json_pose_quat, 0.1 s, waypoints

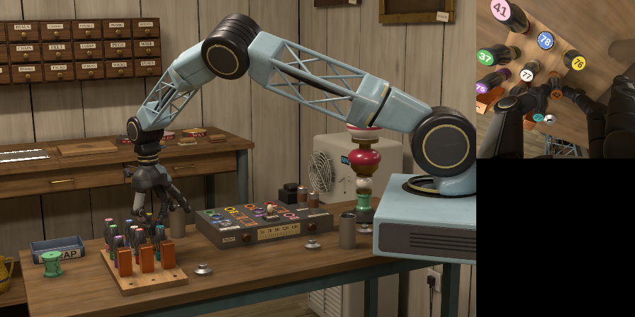R 857 -187 118, -1 -5 -100, -31 -95 5, 19, tips 0 -22 174, 30 111 168, 0 21 177, -30 115 165. Base. Camera 44 1346 669, 33 -92 -21, -94 -33 -3
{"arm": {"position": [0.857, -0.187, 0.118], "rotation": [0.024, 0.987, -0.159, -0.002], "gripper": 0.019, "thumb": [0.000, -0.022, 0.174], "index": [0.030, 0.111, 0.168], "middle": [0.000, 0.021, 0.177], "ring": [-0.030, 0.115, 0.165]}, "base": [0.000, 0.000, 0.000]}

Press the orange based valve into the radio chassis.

{"arm": {"position": [0.858, -0.188, 0.141], "rotation": [0.028, 0.986, -0.162, 0.000], "gripper": 0.004, "thumb": [0.000, 0.018, 0.151], "index": [0.030, 0.103, 0.173], "middle": [0.000, -0.038, 0.135], "ring": [-0.030, 0.098, 0.175]}, "base": [0.000, 0.000, 0.001]}
